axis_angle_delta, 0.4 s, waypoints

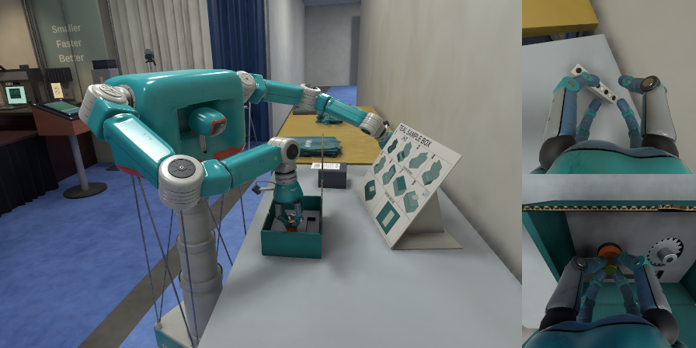R 428 -12 867, 8 4 -100, 34 94 6, 13, tips 0 -12 123, 15 0 123, 0 14 123, -11 0 123. L 546 697 903, 44 62 -65, 41 51 76, 40, tips 0 27 123, 27 0 123, 0 -27 123, -26 0 123. Base. Camera 865 -736 1319, -56 76 -34, 81 58 -5

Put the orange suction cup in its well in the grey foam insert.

right position: -0.2 -0.1 -0.7; rotation: 0.56 -0.83 0.00 1.4; gripper: 0.0; thumb: 0.0 0.7 -0.4; index: -1.4 -0.1 -0.7; middle: 0.1 -1.1 -0.5; ring: 1.1 -0.1 -0.6
left position: 0.0 0.0 0.0; thumb: 0.0 0.0 0.0; index: 0.0 0.0 0.0; middle: 0.0 0.0 0.0; ring: 0.0 0.0 0.0
base: 0.0 0.0 0.0
